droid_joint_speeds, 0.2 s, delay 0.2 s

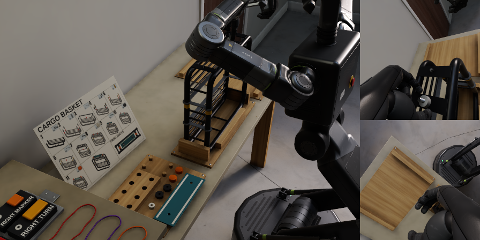R joints 137 72 -103 114 -76 97 37, 431 -348 392, 79 8 -61, -61 -6 -79, 41, tips 15 19 124, 24 75 125, 6 75 125, -10 40 66, -21 39 60. L joints 125 25 -89 110 94 -66 46, 404 -36 389, 1 1 -100, -71 70 1, 21, tips 16 -21 124, 15 -71 125, 6 -44 66, -10 -41 59, -22 -41 53. Torso joints 242. Base. Camera -310 1408 1180, 44 -67 -60, -83 -55 0

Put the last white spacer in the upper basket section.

[0.00, 0.00, 0.00, 0.00, 0.00, 0.00, 0.00, 0.56, 0.000, 0.000, 0.000, 0.000, 0.000, 0.000, 0.000, 0.000, 0.000, 0.000, 0.000, 0.000, 0.000, 0.000, 0.000, 0.10, 0.03, 0.14, -0.13, 0.20, -0.15, -0.16, 0.77, 0.000, 0.000, 0.000, 0.000, 0.000, 0.000, 0.000, 0.000, 0.000, 0.000, 0.000, 0.006, -0.003, -0.002, 0.005, 0.000, 0.000, 0.000, 0.00]
